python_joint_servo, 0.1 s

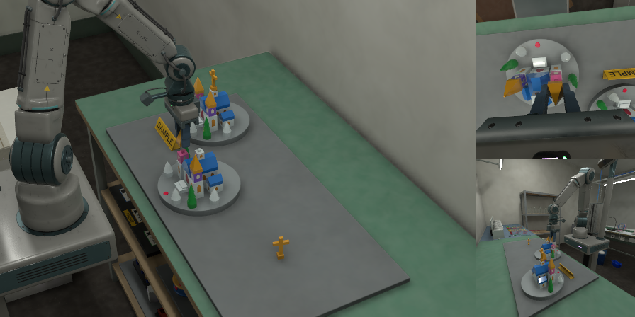R joints -56 20 -50 128 24 41 -12, 432 91 977, 0 0 -100, -1 100 0, 24. Torso joints 542. Base. Camera -89 -1307 2052, 35 71 -61, 90 -44 0
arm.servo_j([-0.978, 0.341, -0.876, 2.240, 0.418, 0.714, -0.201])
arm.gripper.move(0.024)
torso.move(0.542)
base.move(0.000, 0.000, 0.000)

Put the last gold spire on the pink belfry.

arm.servo_j([-0.960, 0.359, -0.852, 2.251, 0.445, 0.692, -0.217])
arm.gripper.move(0.000)
